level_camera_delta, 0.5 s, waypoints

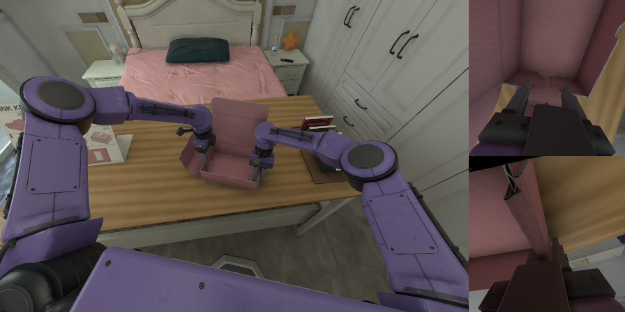R 105 642 359, -8 92 -39, 98 -1 -22, 23. L -119 588 454, 0 100 1, -23 1 -97, 63. Base. Head 10 53. Camera 677, 0 80 60, 100 0 0

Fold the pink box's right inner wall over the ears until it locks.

R507501500498498495499 L499508501499500500501 E500500
